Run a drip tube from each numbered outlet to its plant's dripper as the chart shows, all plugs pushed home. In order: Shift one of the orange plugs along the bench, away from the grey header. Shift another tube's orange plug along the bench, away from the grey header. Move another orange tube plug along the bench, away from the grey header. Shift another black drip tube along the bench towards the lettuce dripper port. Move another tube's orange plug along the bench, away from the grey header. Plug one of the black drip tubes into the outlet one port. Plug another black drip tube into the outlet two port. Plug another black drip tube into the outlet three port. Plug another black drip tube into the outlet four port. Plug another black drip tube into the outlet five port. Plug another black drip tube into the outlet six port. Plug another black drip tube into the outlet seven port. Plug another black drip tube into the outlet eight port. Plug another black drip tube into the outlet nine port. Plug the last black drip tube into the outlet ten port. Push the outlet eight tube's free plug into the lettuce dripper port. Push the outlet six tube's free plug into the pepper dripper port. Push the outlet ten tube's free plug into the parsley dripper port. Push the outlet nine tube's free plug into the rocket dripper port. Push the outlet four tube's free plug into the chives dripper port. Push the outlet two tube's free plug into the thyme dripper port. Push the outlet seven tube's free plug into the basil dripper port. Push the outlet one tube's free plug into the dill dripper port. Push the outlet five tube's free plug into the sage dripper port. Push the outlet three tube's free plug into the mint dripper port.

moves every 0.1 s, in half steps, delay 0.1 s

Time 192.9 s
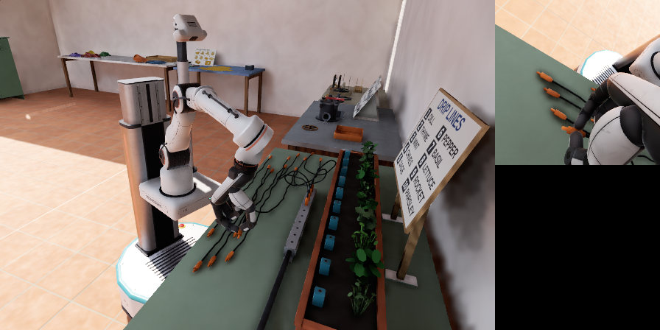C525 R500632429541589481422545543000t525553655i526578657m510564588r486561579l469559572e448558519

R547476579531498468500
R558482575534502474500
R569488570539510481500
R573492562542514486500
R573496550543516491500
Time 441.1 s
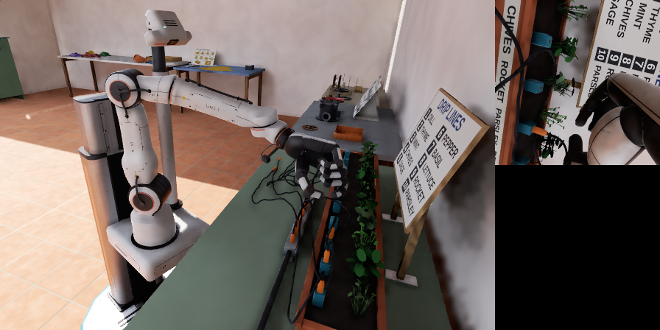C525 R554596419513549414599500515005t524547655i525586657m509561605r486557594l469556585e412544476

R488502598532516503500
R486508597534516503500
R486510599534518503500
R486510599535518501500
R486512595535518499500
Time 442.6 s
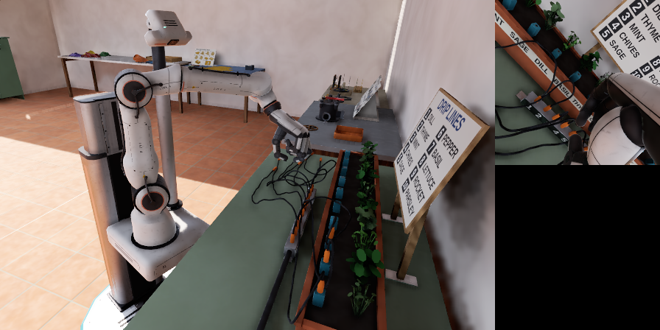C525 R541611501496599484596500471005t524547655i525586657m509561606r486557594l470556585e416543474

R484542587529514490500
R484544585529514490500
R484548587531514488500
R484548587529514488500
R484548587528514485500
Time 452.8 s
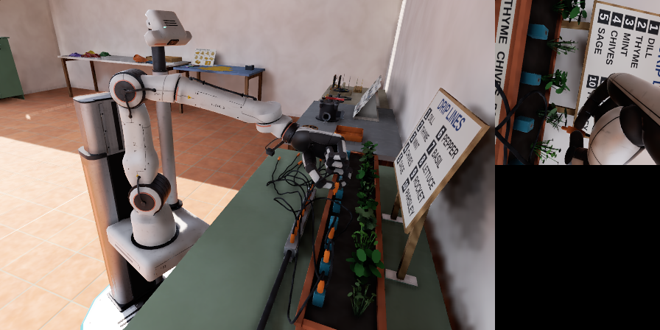C525 R564599429526552418596496528000t525553654i527579657m509564589r486561579l469560572e415543475

R500548490
R498528502
R497510504
R498500502
Rt501508497i501492496
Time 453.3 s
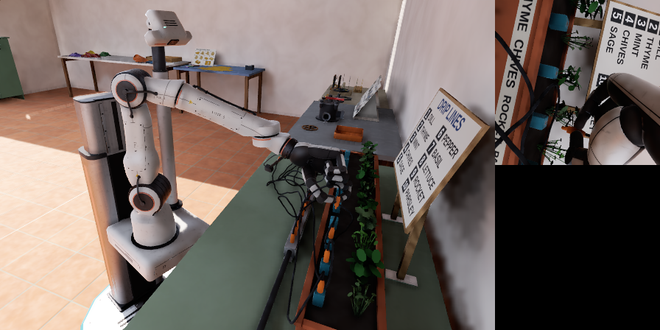C525 R565606426529548417595495531000t525553654i527579657m509564589r486561579l469560572e416543475

Rt500505498i500495498m500501499
Rt501505498
hold
Ri501495497
hold
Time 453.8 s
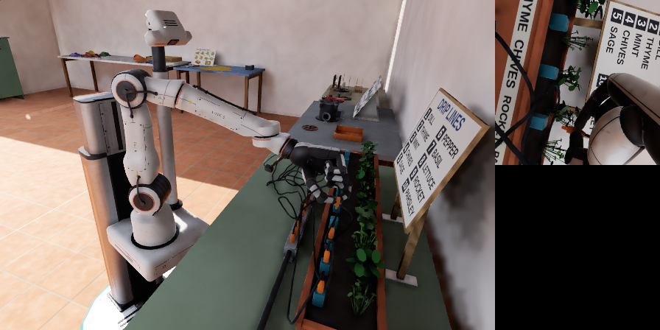C525 R565606426529548417595495531000t525553655i526579657m509565588r486561579l469560572e417543475

hold
R498506502498500502500
R498514502495500503500
R498520502493500503500
R498518500495500503500
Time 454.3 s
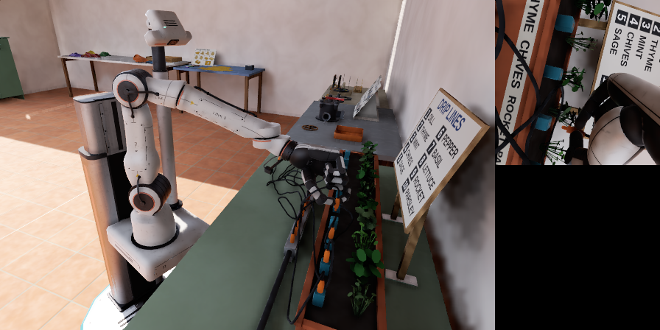C525 R565608427528547416595497531000t525553655i526579657m509565588r486561579l469560572e417543475

R498518500495500503500
R498516500495500503500t500505498m500500501
R498510500
R498502500
hold
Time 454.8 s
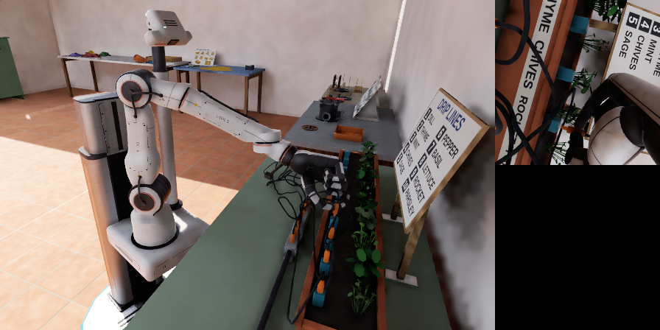C525 R565612427527544415595501531000t525553655i526579657m509564589r486561579l469560572e420543475

hold
R498500500501500496500
R498504498501500494500
R498506498501500496500
R498508500500500498500
R498506500
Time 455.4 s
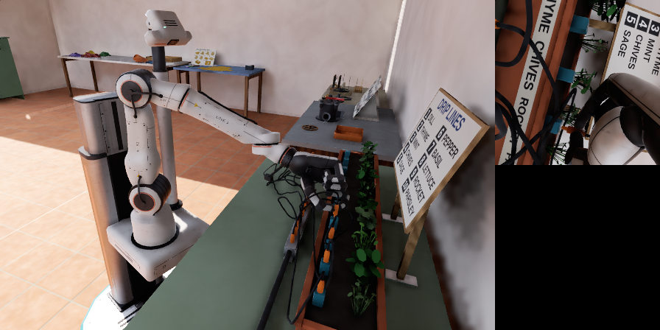C525 R565613426529544415595498531000t525553655i526579657m509564589r486561579l469560572e420543475

R498504500
hold
R498502500i501494497
Rt501507497i501493497
Rt502508496i502492496
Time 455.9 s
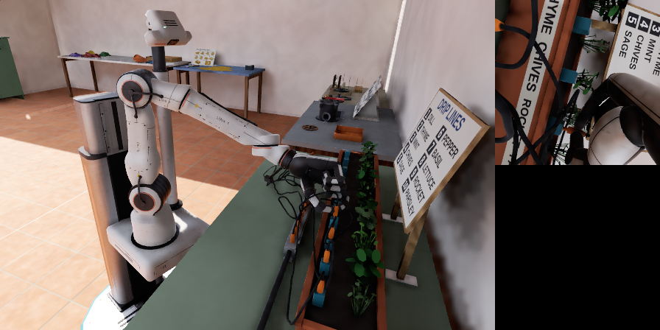C525 R565614427529544415595497531000t524553655i526579657m509564589r486561579l469560572e420543475

R498500498500502500500t502510495i502490494r500501500
R498504498500508500500t503514493i503487492
R498510498500510500500i502486492
R496512497500496500500t502515493i503485492
R493514496500480500500
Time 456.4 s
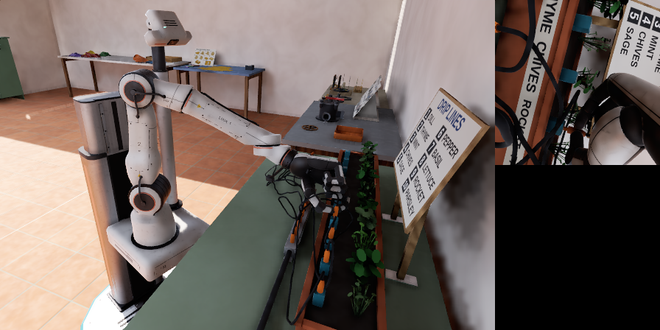C525 R565615426525544414596497527000t524553655i526579657m509565589r486561579l469560572e422543475

R491512496500472500500
R493514496500474500500
R495516497500496500500
R496516497502520502500
R500516498502530502500
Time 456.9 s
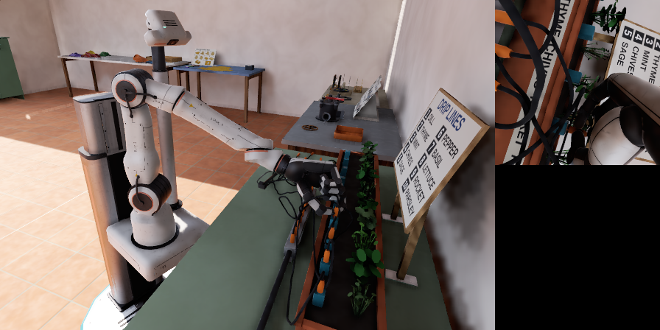C525 R565616426539543418591496541000t522555654i527580658m509565589r486561579l469560572e417543475

R500516498500528502500
R496514499500506502500
R494512499500486502500t506513493
R495506497
R496500499500500502500
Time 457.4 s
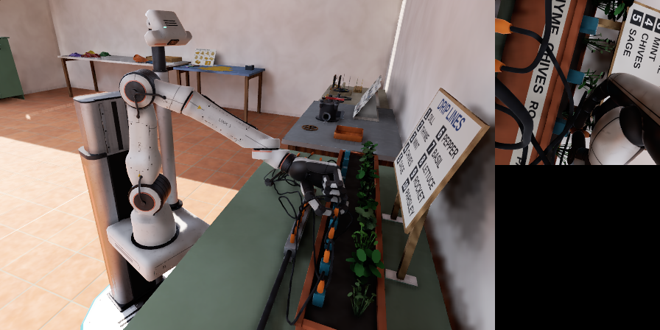C525 R565617426529544415595497531000t522555654i528580658m509565589r486561579l469560572e422543475

hold
hold
hold
R496504499500508500500
R496508499500512500500
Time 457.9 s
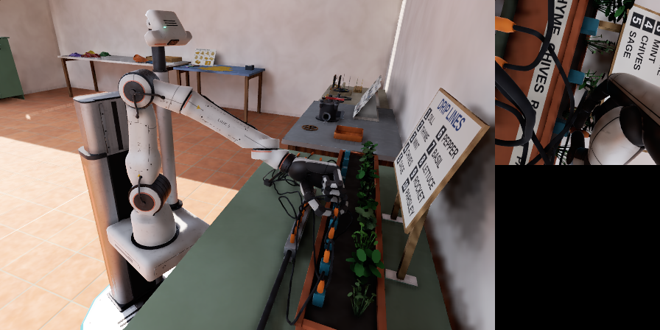C525 R565617426529544415595497531000t523554654i528580658m509565589r486561579l469560572e422543475

R496510499500496500500t506514493i501484490
R492512498500480500500
R493508496500476500500
R494510499502482500500
R496504499502502500500
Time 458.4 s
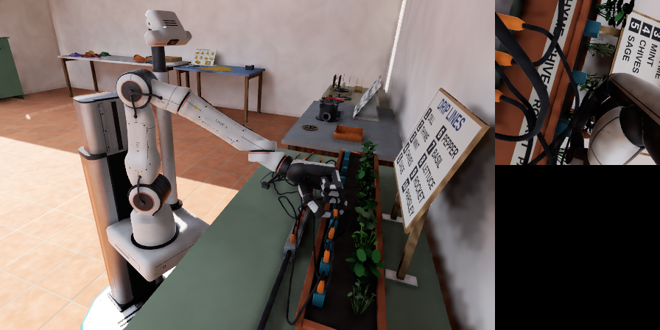C525 R565618426535543417593497537000t524554655i526579657m509565589r486561579l469560572e420543475

R500500502500518502500
R498500502500516502500
hold
hold
Rt503511495i502489494
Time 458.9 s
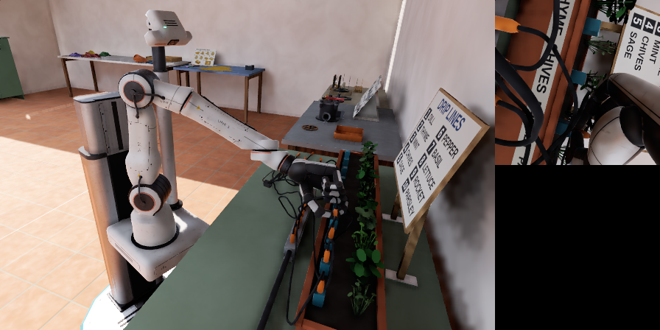C525 R565618426529544415595497531000t524554655i526580657m509565589r486561579l469560572e422543475

Rt501504498i501496498
Rt500499500i500501500
Rt500498500i500501500
Rt500497500i500502500
Rt500497500i499502500
Rt500494500i499506499m500499502r500499502l500499502
Rt501486502i499512499m500499508
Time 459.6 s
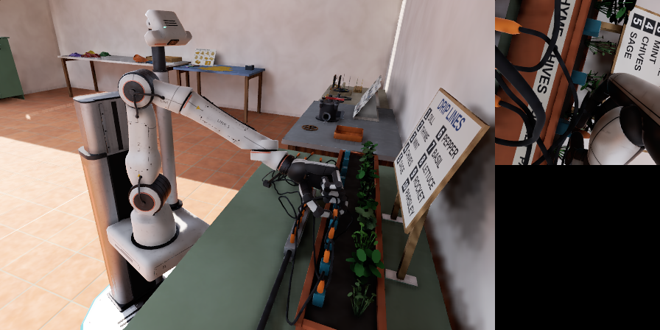C525 R564618426529544415595497531000t524552655i525582657m509565589r486561579l469560572e421543475

Rt500480502i498514499m500499508r500497508l501497507
Rt499481502i498515502m500500509r500498505l502496506
Rt495486511i497515513m500499507r500496506l501498507
Rt497489517i498512520m500499507r500499507l501499505
Rt500491517i499508516l500501504
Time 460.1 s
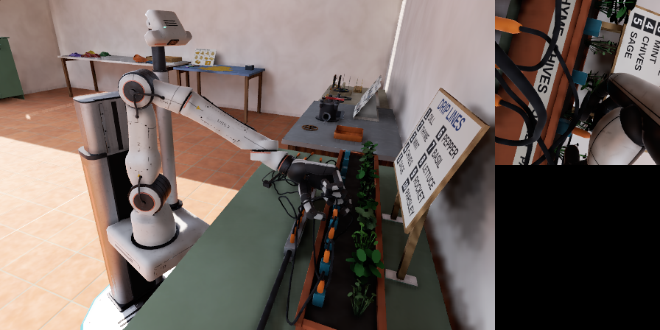C525 R564618426529544415595497531033t523528659i523603661m509563601r486558587l470555579e421543475

Rr500501505l500500503
Rt501498503i500503502
Rt502500501i500503501
Rt501499501
Rt499499500l501500500
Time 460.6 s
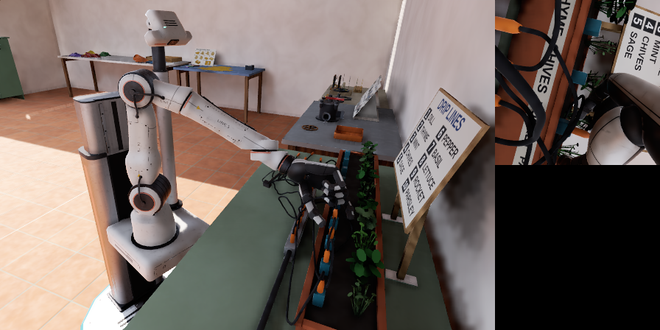C525 R564618426529544415595497531046t522520676i521613678m509562605r486557594l469556584e421543475

R497498504m500500501
R492494519
R487484534
R486466538
R487448534500502500500
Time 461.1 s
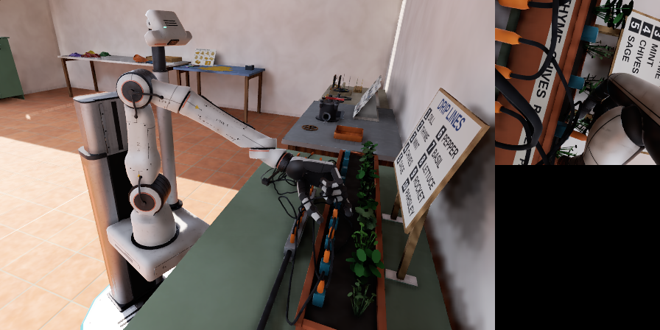C525 R563616431529544415595497531048t522519676i521614678m509562606r486557594l470556584e418543475

R491428535504504501500
R495418544506504501500
R502440568514506501500
R506468591520510500500
R509486602523512499500
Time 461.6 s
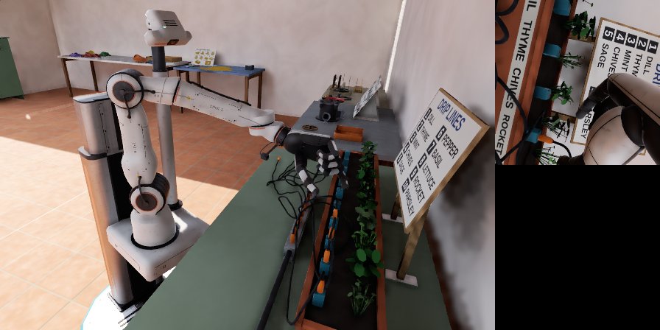C525 R561601443527548417596496528048t521519676i521614678m509562606r486557594l470556584e413544474

R511492604525514499500
R509494602525514497500
R509494604525512497500
R509496604525510497500
R509496602526510495500
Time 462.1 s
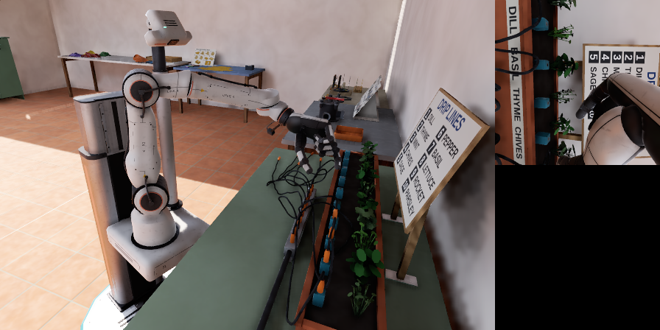C525 R563599472519565427598489515048t521519676i521614678m509562606r486557594l470556584e423543476

R510498600524510495500
R510500600524510495500
R509504602524510495500
R508506600524510493500
R507510602524508493500
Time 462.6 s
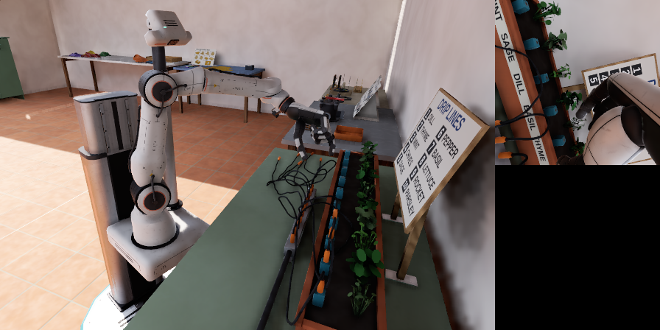C525 R566600501516580441598482502048t521519676i521614678m509562606r486557594l470556584e433545483

R508512600522508492500
R508514598522508492500
R506518597522506490500
R506522597522506490500
R507522595520506490500
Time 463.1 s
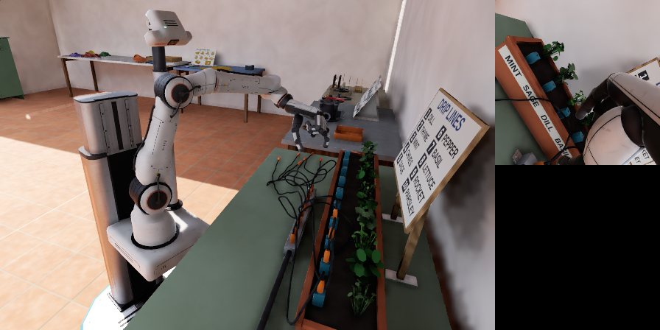C525 R568605533518590460596475489048t521519676i521614678m509562606r486557594l470556584e444549495

R509526596520506490500
R506530597520506490500
R507532595521504488500
R507534593519504488500
R507534593519504488500
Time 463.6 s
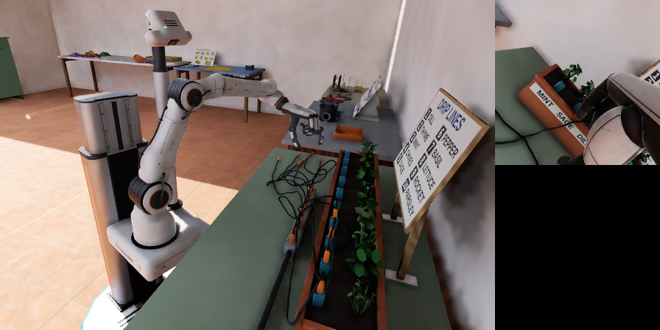C525 R571612558524593474593470479048t521519676i521614678m509562606r486557594l470556584e449554505

R507536593519504488500
R507534593519504486500
R507536593519504486500
R507536595517504485500
R507538593517504485500
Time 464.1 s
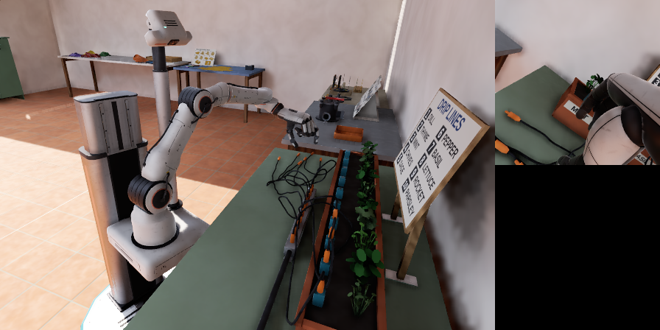C525 R573622585534593488588464468048t521519676i521614678m509562606r486557594l470556584e455564519

R506538587515502487500
R507540573513500488500
R507542546510500492500
R504540519
R501522504
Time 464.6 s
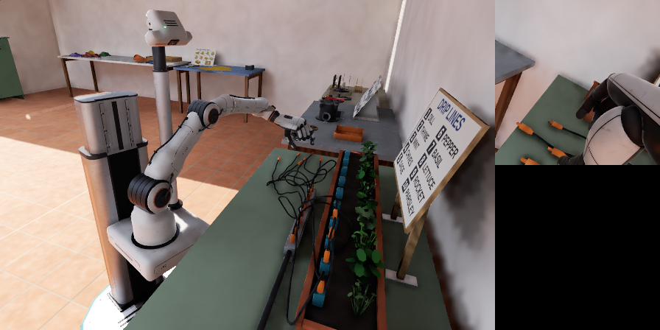C525 R576634607543590498583459461048t521519676i521614678m509562606r486557594l470556584e459578532

hold
hold
hold
hold
hold
R501498496
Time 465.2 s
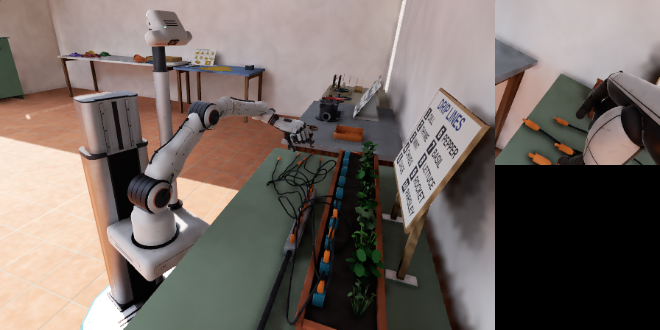C525 R576637608544590499583459461048t521519676i521614678m509562606r486557594l470556584e460579533

hold
R501498496
hold
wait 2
R507508508500502500500
R515520517500504500500
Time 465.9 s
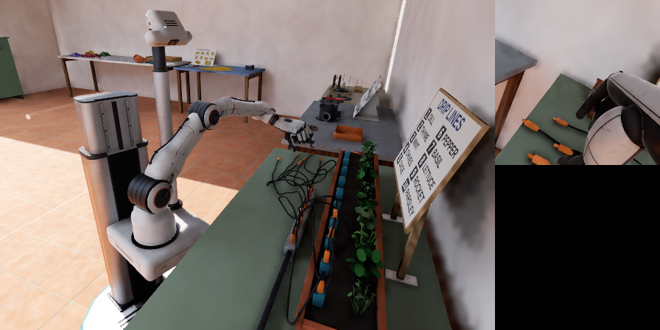C525 R576636608544590499583459461048t521519676i521614678m509562606r486557594l470556584e460578533

R513528517
R508524510500502500500
R507516508
R508512510
R510510510
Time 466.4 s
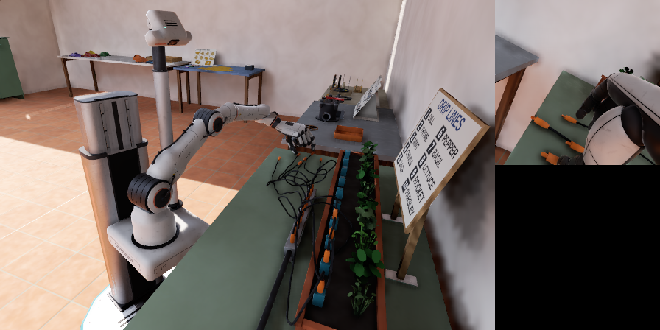C525 R579642612543590498582460459048t521519676i521614678m509562606r486557594l470556584e463588538

R512506509
R518506504
R521500498
R513494497
R500488500
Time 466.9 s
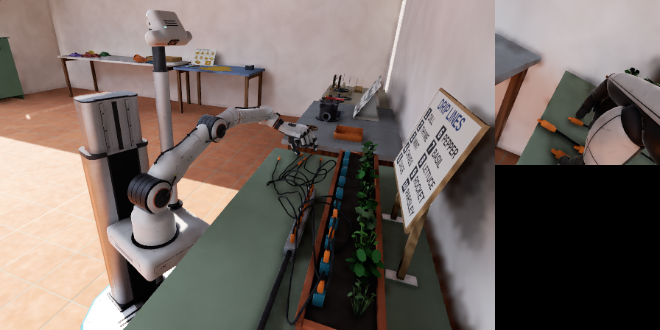C525 R583644614543590497582460459048t521519676i521614678m509562606r486557594l470556584e466595540

R493472503
R496464501
R498476500
R498492498
hold
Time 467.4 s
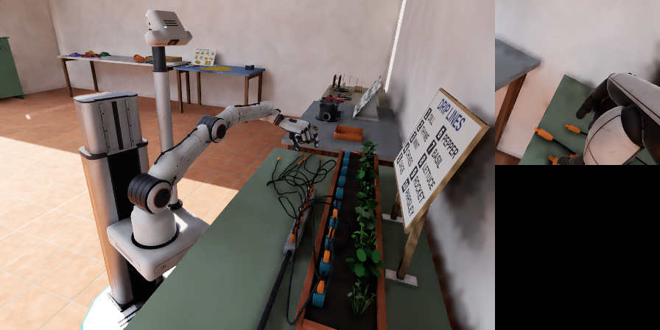C525 R583639615543590498582460459048t521519676i521614678m509562606r486557594l470556584e466595540

hold
R498498498
hold
R496500497502500500500t500503498i500495492
R493506492507498504500t501508490i501489482
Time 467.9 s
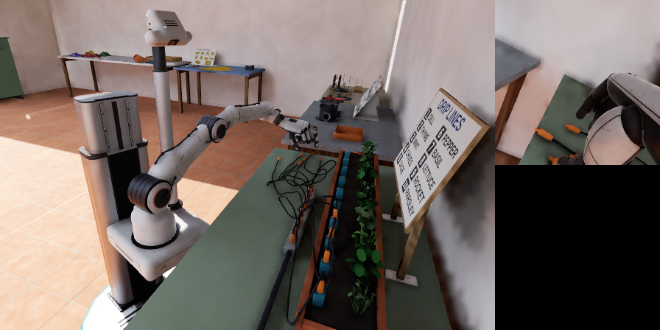C525 R583639615543590498582460459048t521519676i521614678m509562606r486557594l470556584e466595540

R488510487514496509500t502512480i502488480
R483514484521494515500t501507485i502490487
R479518483527494518500i502490496
R478520479529494518500t500505495i501490499
R478520479529496518500t501511496i501489500
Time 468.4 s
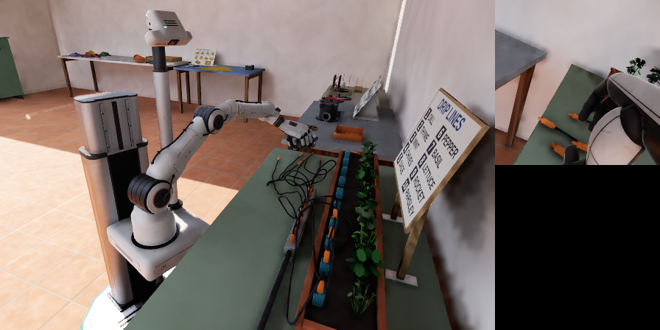C525 R579643613535593513587474458027t523531659i524597657m509562606r486557594l470556584e464582533

R477518481529496518500i500495500
R481516484525496517500t501507499i500495500
R484512487520498514500t501507500
R490508490512500509500t500497500i500498499
Rt500502498i501494497m500500497r500500497l500500498
